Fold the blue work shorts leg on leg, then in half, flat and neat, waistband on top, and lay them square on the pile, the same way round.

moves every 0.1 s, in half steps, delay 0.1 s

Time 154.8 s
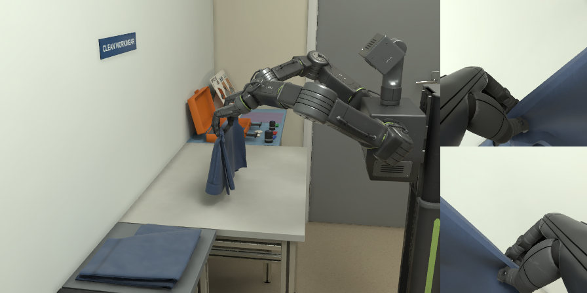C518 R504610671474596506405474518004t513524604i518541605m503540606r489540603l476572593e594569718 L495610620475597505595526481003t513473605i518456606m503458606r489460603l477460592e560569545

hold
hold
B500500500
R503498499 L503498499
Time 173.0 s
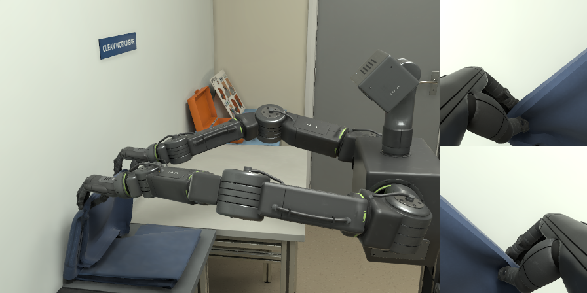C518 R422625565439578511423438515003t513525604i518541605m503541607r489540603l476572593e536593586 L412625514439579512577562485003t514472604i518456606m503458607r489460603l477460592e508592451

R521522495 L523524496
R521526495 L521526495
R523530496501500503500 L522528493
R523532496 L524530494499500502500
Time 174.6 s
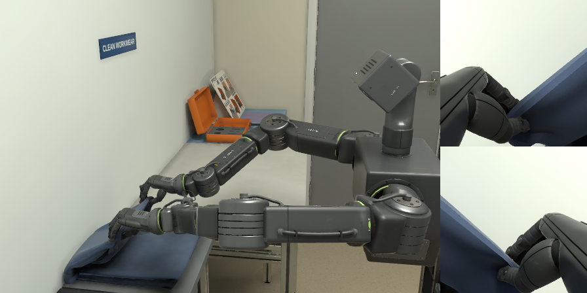C518 R440646562434574513428433514003t513525604i518542605m503541607r489540603l476572593e542604598 L431646511434574513573567486003t514472604i518456606m503458607r489460603l477460592e508601438

R540532492502500505500e505520508 L540532492500500504500
R537530493502500505500e505518508 L538530491502500505500
R535530492502500505500e504516506 L537528493502500507500
R535528492500500504500 L535528492
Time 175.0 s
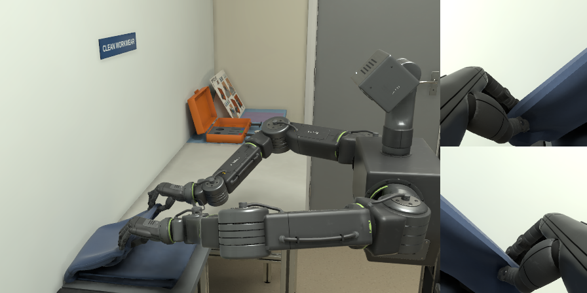C518 R446651561432572513429430513003t513526604i518542605m503541607r489540603l476572593e544607600 L436651510432572513571569486003t514472604i518456606m503458607r489460603l477460592e508605435

R533524493500500504500 L531524493500500504500
R530520494500500504500 L528520494500500504500e499514497
R524516494 L525518497e500508500
R519514496 L520514497
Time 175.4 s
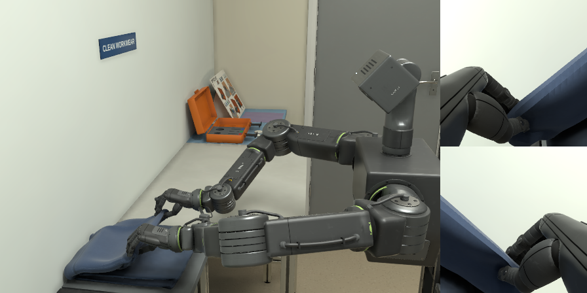C518 R450655560430570514431429513003t513526604i518542605m503541607r489540603l476572593e545609602 L441655509431571513570571487003t514472604i518456606m503458607r489460603l477460592e508607434

R514508497499500502500 L514508497
hold
R504500500
hold
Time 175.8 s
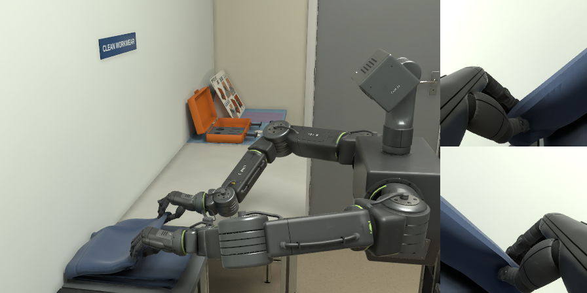C518 R452656560430570513431428513003t513526604i518542605m503541607r489540603l476572593e545610602 L442656509430571513569571487003t514472604i518456606m503458607r489460603l477460592e508607434

hold
hold
hold
R500498500
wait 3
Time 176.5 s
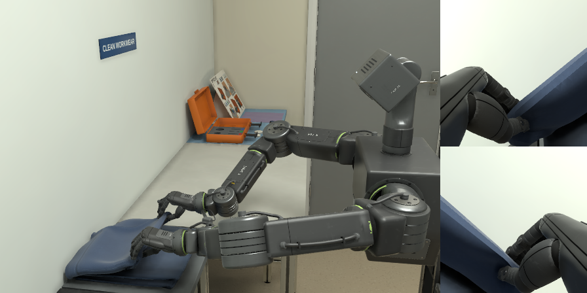C518 R451656560430570513431428513003t513526604i518542605m503541607r489540603l476572593e545610602 L442656509430571513569571487003t514472604i518456606m503458607r489460603l477460592e508607434

hold
R507502498 L507502498501500503500
R513506499501500503500 L513506501
R520510499 L519512501
R523514500501500503500 L523514500501500503500
R527516502501500503500 L528516500
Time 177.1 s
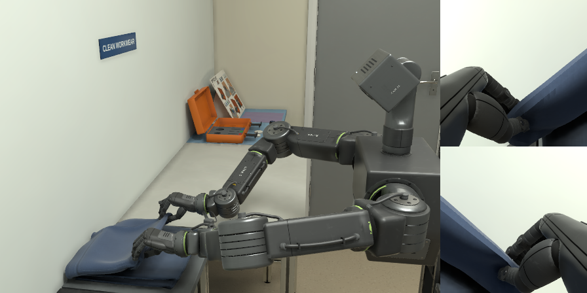C518 R453657560429569514432428513003t513526604i518542605m503541607r489540603l476572593e546612603 L444657509430570514569571487003t514472604i518456606m503458607r489460603l477460592e508609434

R530518501 L530518499501500503500
R532518501500500504500 L532518500
R532518500 L532520500501500503500
R534518500 L534520500500500504500
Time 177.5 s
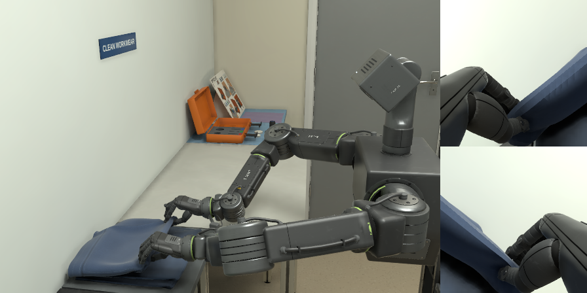C518 R457660560428568514433427513003t513526604i518542605m503541607r489540603l476572593e547614604 L448660509429569514568572487003t514472604i518456606m503458607r489460603l477460592e508611434

R534518500 L532518500
R534518500501500503500 L534518500e503528499
R532516500 L532516500e504530495
R531516497e512522509 L529514498501500503500e505532491
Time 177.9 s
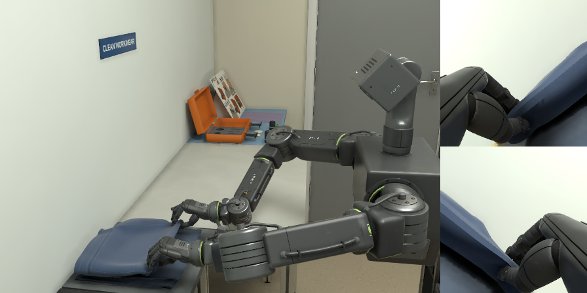C518 R462663560427567514434426513003t513526604i518542605m503541607r489540603l476572593e549616606 L453663509428568514567573487003t514472604i518456606m503458607r489460603l477460592e509615433

R529514498e514526508 L527514496e505532491
R525514497499500502500e514528508 L523512496e506530490
R520510497e513526505 L520510497e506528490
R516508498e511524504 L516508498e505526491
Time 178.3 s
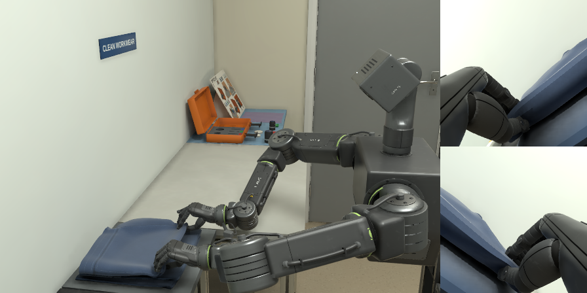C518 R466666560427567514435425512003t513526604i518542605m503541607r489540603l476572593e552620607 L457665509427567514566574487003t514472604i518456606m503458607r489460603l477460592e510620431

R511506498e509522504 L512508496e507526492
Re507516503
hold
Lr502507497
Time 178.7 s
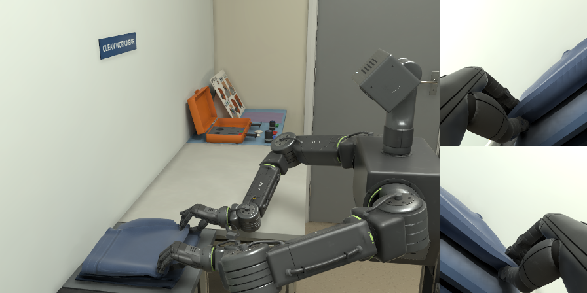C518 R468666559426566514435425513003t513526604i518542606m503542607r489541603l476572593e553623608 L459666508427567514565575487003t514472605i518456606m503457607r488459603l477460592e511622430

hold
R503502499
hold
L503502499
R503498499 L503500499
R503494499 L503496499e504512495
R505494498 L505494498e505514491
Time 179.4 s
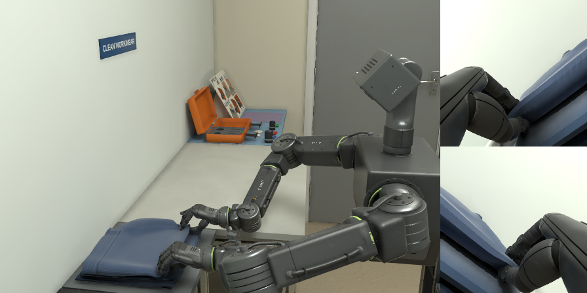C518 R468666559426566514435425513004t513526604i518542605m503542607r489541603l476572593e553623608 L459666508427567514565575487003t514472605i518456606m503458607r489460603l477460592e511623430

R510492497 L510494497r502506497e506516490
R512494496 L512496496e505514491
R514496497 L514498497e505512493
R516498498 L517498496e507518492
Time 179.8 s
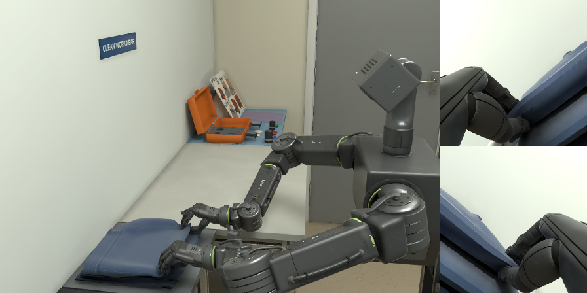C518 R469665559426566514435425513003t513526604i518542605m503542607r489541603l476572593e554622609 L460665508427567514566574487003t514472605i518456606m503458607r489461603l477460592e512625428

R516498498 L515500495e509520488
R514498497 L512498496e509524493
Re506510502 L510500497e507518492
R507498498 L507498498
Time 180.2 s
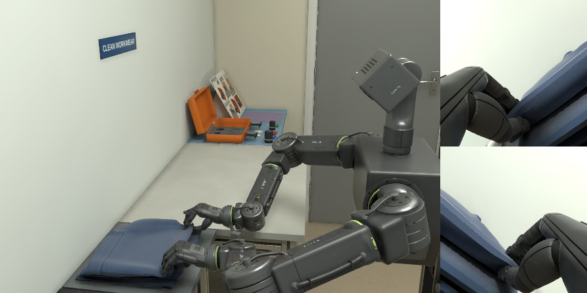C518 R471665559426566514435425513003t513526604i518542605m503542607r489541603l476572593e554623609 L462665508427567514566574487003t514472605i518456606m503458607r489461603l477460592e513628426

hold
hold
hold
R503498499501500498500t504535482i496477487 L503498499t504462480i497523488
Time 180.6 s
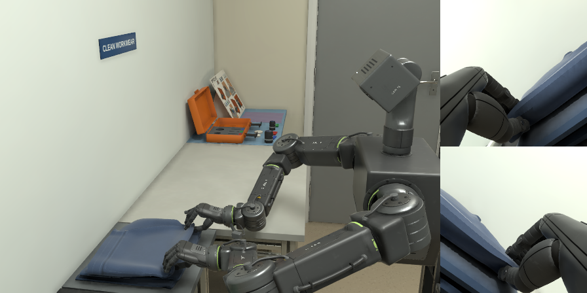C518 R471665559426566514435425513003t513526604i518542605m503542607r489540603l476572593e555624610 L462665508427567514566574487003t514472605i518456606m503458607r489461603l477460592e513628426

R503494499500500496500t503526489i498487493m500495495r500504500l501500500 L503496499500500496500t502472488i498514494m501505496r500497499l498494501e503508497
R503492499498500493500t501504498i500507500m500510499r499515501l502494500 L503492499498500493500t499495498i500494500m500487501r499482502l497482502e505508493
R503490499497500490500t500489500i500521500m500522498r499524501l501496499 L503490499497500490500t498513500i500480499m500480499r498474501l499476500e505508493
R502490501499500487500t500485501i499520500m501519499r500519500l501494500 L503488499498500489500t498516500i498480500m500482499r501481500l501482499e502500494
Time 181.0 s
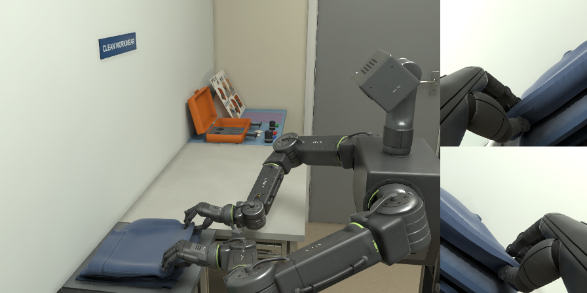C518 R471664559429569513433427513011t513527603i518549606m503550606r488553604l477567593e555622610 L462664508429569514568572487011t513472604i519450606m503448607r488447604l474445594e514629425

R502488501498500484500t499483501i499520499m501515499r501512498l500500499 L503490499498500484500t499519500i497480498m501487498e500494496
R503488499498500482500t499492501i499509500m500507500r501506498 L503490499496500481500t500509500i498492499m500492499r501495498l501494499
R505490498496500481500t500499500i500503500m500503500 L504490500496500481500t500502500m500496500
R507490498496500481500i500499500 L507490498496500481500t500499500i500502500
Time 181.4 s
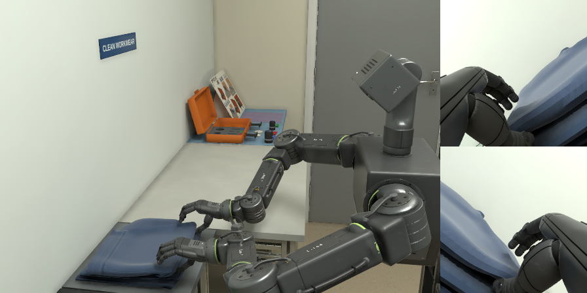C518 R472663559435575513426434514042t512512605i517567606m503565605r489565602l477567592e555619611 L463663507436576512575565486042t512489604i517433605m503434605r489435602l476434592e514628424

R510492497496500481500 L510492497496500481500
R516494498496500481500 L514494497496500481500
R521494495496500481500 L519494496496500481500
R526494495496500481500 L526494495496500481500
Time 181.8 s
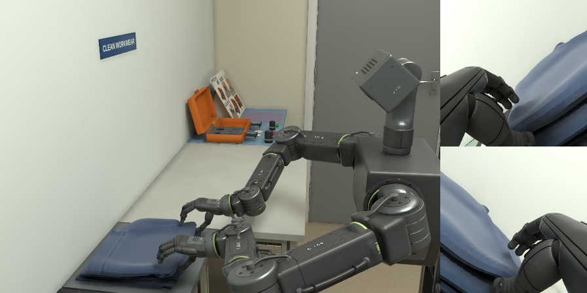C518 R474663558444582511419443515040t513513604i518566605m503565605r489566602l477567592e556617612 L465663507445583511582556484040t513487604i517435605m503434606r489434602l476433592e513626424

R529494492496500481500 L531494493496500481500
R533494493495500479500 L533494493496500481500e495472496
R534492494496500477500 L534492494495500479500e492458499
R534492494496500477500 L534492494494500476500e489446500
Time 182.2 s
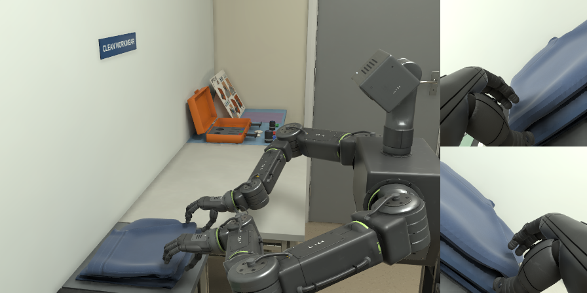C518 R479662557453588509414452517040t513513604i518566605m503565605r489566602l477567592e557614613 L470662506453588509586548483040t513487604i517435605m503434606r489434602l476433592e513622423

R533490493496500477500 L533490493495500474500e490442503
R529484496495500474500 L528484489495500474500e494446500
R527480497495500474500 L525478486495500474500e497444497
R522470500495500474500 L521472484495500474500e498440493
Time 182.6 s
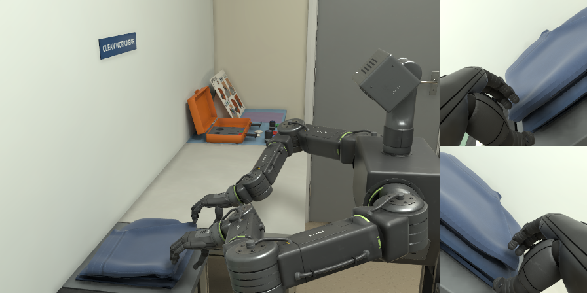C518 R484660557466594506408466518040t513513604i518566605m503565605r489566602l477567592e558610614 L475660504467594507593533482040t513487604i517435605m503434606r489434602l476433592e512613422

R518464503495500474500e502478505 L515464484495500474500e501432492
R511454504495500474500e504456501 L506454483495500474500e504424495
R505444504496500477500 L501444485495500474500e507416492
R500438506496500477500 L495438485496500477500e510418495
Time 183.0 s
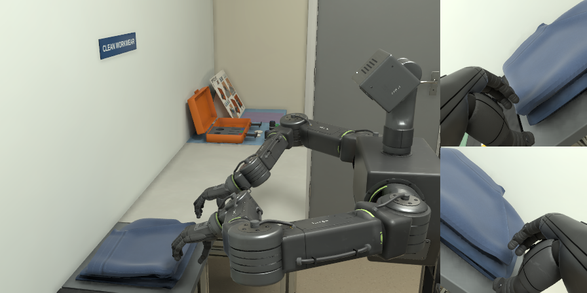C518 R486653557479598504404479519040t513513604i518566605m503565605r489566602l477567592e559604615 L476653502481598504596520481040t513487604i517435605m503434606r489434602l476433592e512602421

R495436507495500479500 L492434488495500479500e513416501
R493434508497500480500e498450493 L487434489496500481500e515422501
R491434507496500481500e498444489 L487434489496500481500e516426504
R488436508496500481500e497446486 L485436488496500481500e518432505
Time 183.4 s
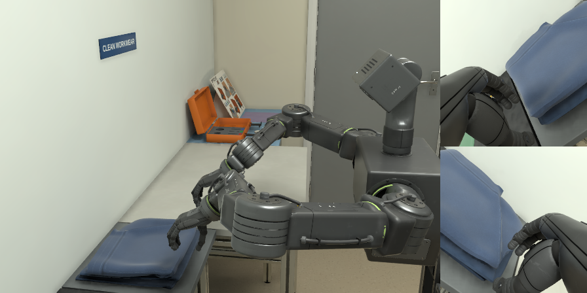C518 R485643559491600502402491519040t513513604i518566605m503565605r489566602l477567592e559596614 L474643500491600502598509481040t513487604i517435605m503434606r489434602l476433592e514589421

R489440506496500483500e497448486 L485438488496500481500e515446506
R491448507497500486500e499456487 L487448489497500486500
R495460507497500490500e502462490 L491458490498500489500
R499474504 L495474492
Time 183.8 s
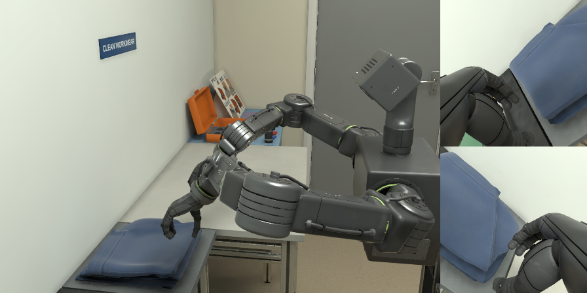C518 R484636560498600500402498519040t513513604i518566605m503565605r489566602l477567592e559588612 L473636499499600500598501481040t513487604i517435605m503434606r489434602l476433592e517582421

hold
R502494501501500498500
hold
hold
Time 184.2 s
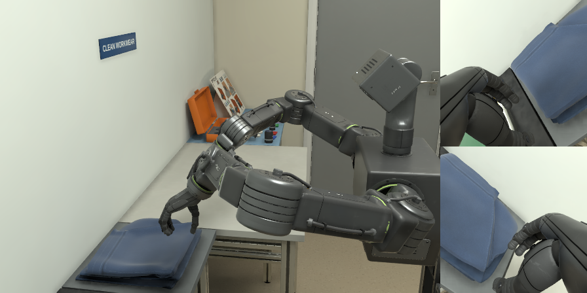C518 R484634560499600500402499519040t513513604i518566605m503565605r489566602l477567592e559587612 L472634498500600500598500481040t513487604i517435605m503434606r489434602l476433592e517581420

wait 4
L500500500
hold
hold
hold
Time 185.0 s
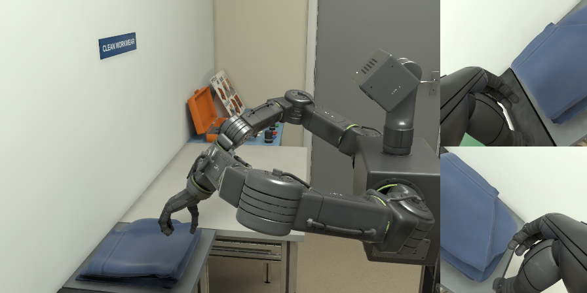C518 R484634560499600500402499519040t513513604i518566605m503565605r489566602l477567592e559587612 L472634498500600500598500481040t513487604i517435605m503434606r489434602l476433592e517581421

hold
R493500512500498500500
R484502526
R474506539500496500500
R469508546
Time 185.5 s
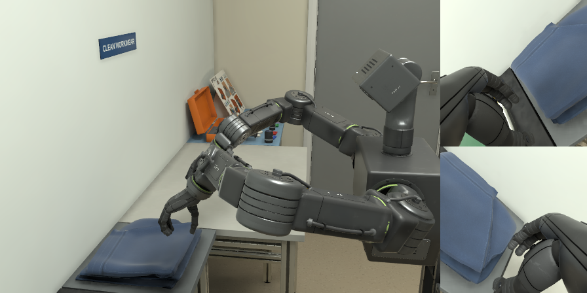C518 R481635563500600500402500518040t513513604i518566605m503565605r489566602l477567592e560588612 L472634498500600500598500481040t513487604i517435605m503434606r489434602l476433592e517582421

R464508555500496500500
R460508560500496500500
R456508564499494502500
R454510570
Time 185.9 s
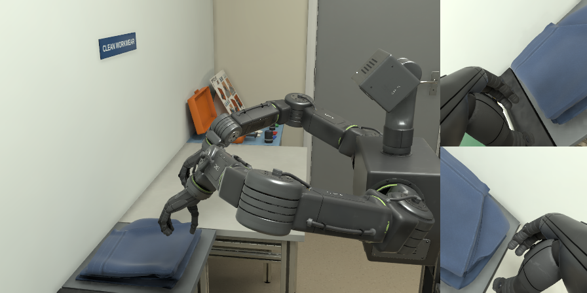C518 R475636572500600500401500515040t513513604i518566605m503565605r489566602l477567592e560590613 L472634498500600500598500481040t513487604i517435605m503434606r489434602l476433592e517581421

R452510574501494503500
R452510576502494501500
R452512576502494501500e484512492
R450510575502494501500
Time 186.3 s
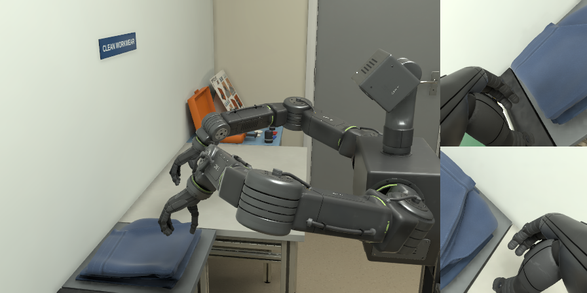C518 R467638584500600500401500512040t513513604i518566605m503565605r489566602l477567592e559593613 L472634498500600500598500481040t513487604i517435605m503434606r489434602l476433592e517581421

R450510575501494503500
R450510573499494502500
R454510570
R455510566502496501500
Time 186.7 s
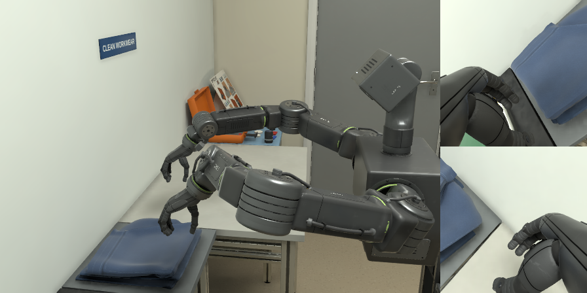C518 R458640596500600499400500509040t513513604i518566605m503565605r489566602l477567592e555596611 L472634498500600500598500481040t513487604i517435605m503434606r489434602l476433592e517581421

R459508561502496501500
R461506556502496501500
R466506549501496503500
R472506541501496503500
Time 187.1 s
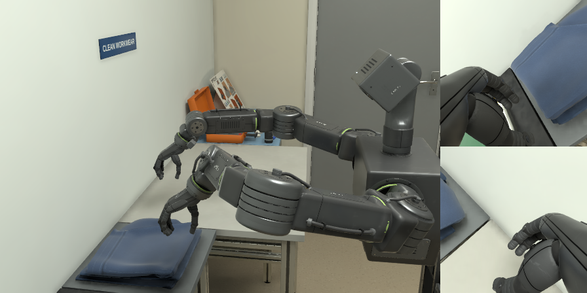C518 R452642606501600500400501506040t513513604i518566605m503565605r489566602l477567592e550599607 L472634498500600500598500481040t513487604i517435605m503434606r489434602l476433592e517581421

R484504526
R492502514
R499500504
R502498501500500500500
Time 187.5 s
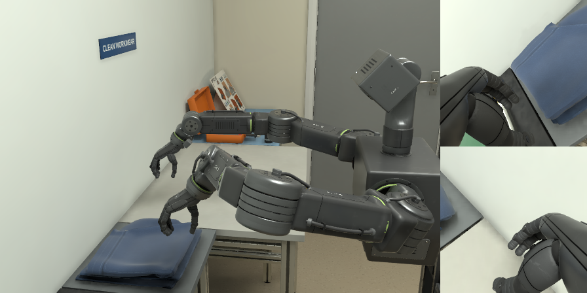C518 R449642610500600500400500505040t513513604i518566605m503565605r489566602l477567592e547600604 L472634498500600500598500481040t513487604i517435605m503434606r489434602l476433592e517581420

R503498499
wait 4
R503496497
hold
hold
hold
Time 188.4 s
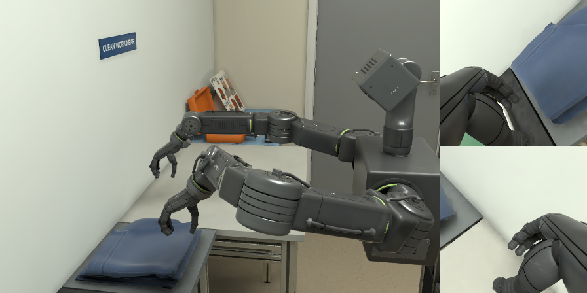C518 R449642610500600500400500505040t513513604i518566605m503565605r489566602l477567592e547600604 L472634498500600500598500481040t513487604i517435605m503434606r489434602l476433592e517581420

R514492492t500497500i500503500m500503500r500503500l500503500 L503496497t500502500i500497500m500498499r500497500l501497500
R527486485500502500500t500491500i500508500m500508500r500508500l500508500 L506494496t500508500i500491500m500492499r500491500l500491500
R542480480500504500500t500486500i500513500m500514500r500513500l500512498 L507490494t500513500i500486500m500487500r500486500l500488498
R552478475500504500500t500483500i500517500m500517500r500514500l500514496e543478538 L508486495t500517500i500483500m500483500r500483500l500487496
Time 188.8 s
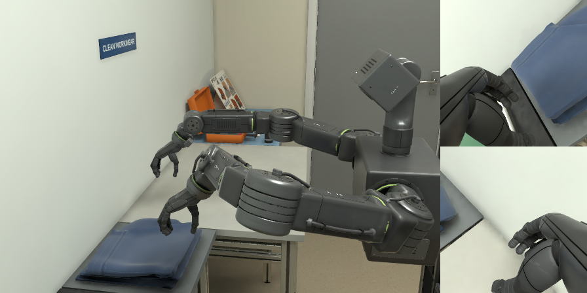C518 R453640608500600500400500506059t513504605i518575606m503575605r489576602l477577591e550599607 L472634498500600500598500481059t512496605i517424605m503425605r489424602l476423591e517581420

R559474474500504500500t500483499i500514500m500517500r500517500l501510496e550474538 L507484492t500517499i500486500m500483500r501486500l501491496e505490498
R565474469500506500500l500507497e552474537 L507484492e509482499
R570470467500506500500i500505499l500506497e553476535 L507482492i500495499r500495500l500494497e511478500
R573468466498506499500 L509482493r500496500l499496498e511476498
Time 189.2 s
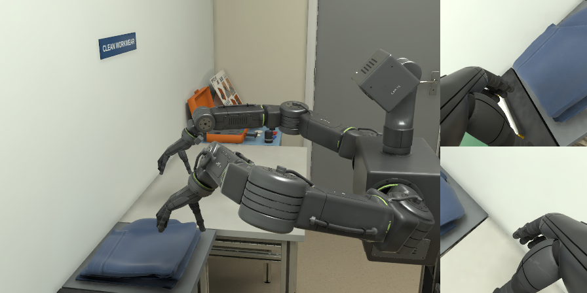C518 R461637604499600500400499509081t513490603i518586605m503589605r489590602l477585587e560595614 L473631497500600500598500481081t512510603i517413605m503411605r490413602l477415587e519579419

R576468465499506497500 L510480491
R576466465499506497500 L510480491r500499500
R576466465499506497500 L510480491
R576466465498506499500 L510480491
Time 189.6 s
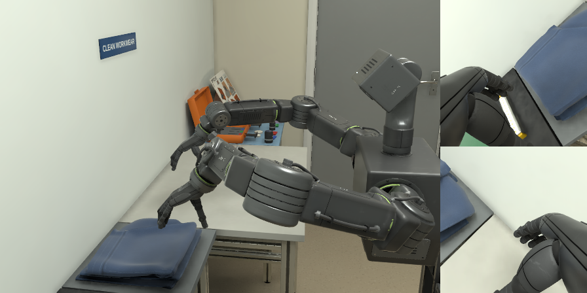C518 R473632599500600500401499513081t513489603i518589604m503589605r489590602l477588586e569592619 L474628496500600500598500481081t512510603i517411604m503411605r490410602l476412586e520576418

R573468466500506500500 L508482490
R570468467500506500500 L507482492
R566470468501506498500 L507482492e508488497
R561472470499506497500 L507484492e509484499
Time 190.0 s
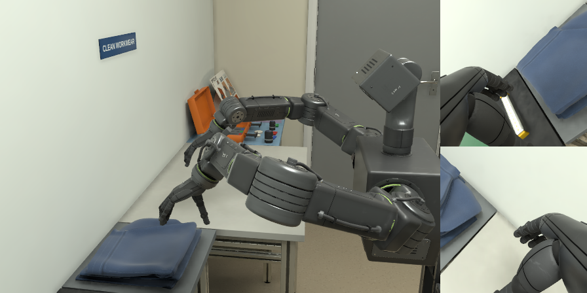C518 R485626593499600500401499517081t513489603i518589604m503589605r489590602l477588586e576591622 L476625494500600500598500481081t512510603i517411604m503411605r490410602l476412586e522575417

R555476474499506497500 L507486492e511480500
R547480479 L507488494e510480502
R532486484
hold
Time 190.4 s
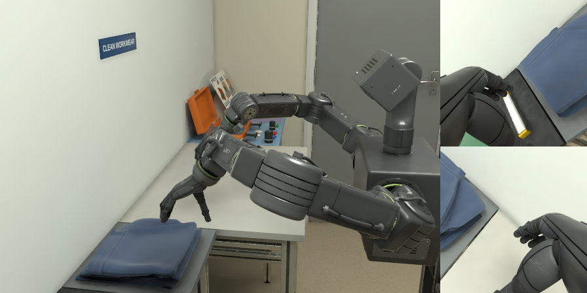C518 R492624590499600500402500519081t513489603i518589604m503589605r489590602l477588586e580591624 L476624494500600500598500481081t512510603i517411604m503411605r490410602l476412586e523572417

hold
hold
R503498499
hold
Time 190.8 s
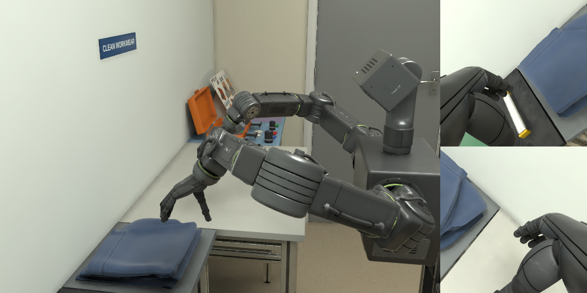C518 R492623590500600500402500519081t513489603i518589604m503589605r489590602l477588586e580591624 L476624494500600500598500481081t512510603i517411604m503411605r490410602l476412586e523572417

hold
R503498499
hold
hold
